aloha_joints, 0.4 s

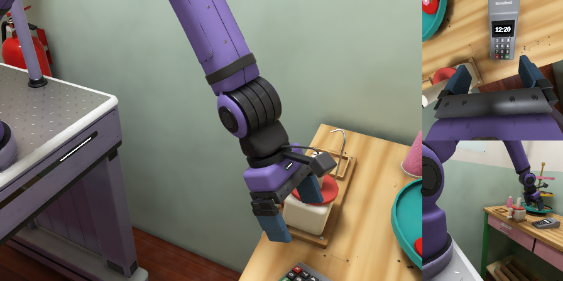R joints -34 42 -28 109 -133 -5 -17, 893 42 141, 52 -10 -85, -20 -98 -1, 94. Camera 973 -403 600, -37 72 -59, 89 46 0
[-0.595, 0.730, -0.483, 1.908, -2.324, -0.079, -0.291, 1.00]

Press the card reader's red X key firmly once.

[-0.642, 0.704, -0.537, 1.923, -2.363, -0.112, -0.245, 1.00]
